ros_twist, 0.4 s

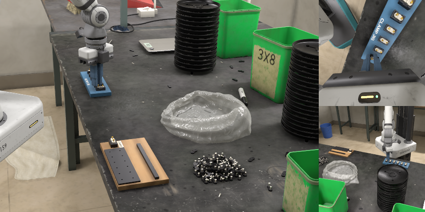R 291 318 805, 0 0 -100, 39 92 0, 9. Camera 919 -1003 1385, -27 87 -42, 95 31 3

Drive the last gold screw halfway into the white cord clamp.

twist: {linear: {x: 0.000, y: -0.012, z: 0.003}, angular: {x: 0.00, y: 0.00, z: 1.66}}
gripper: {position: 0.010}
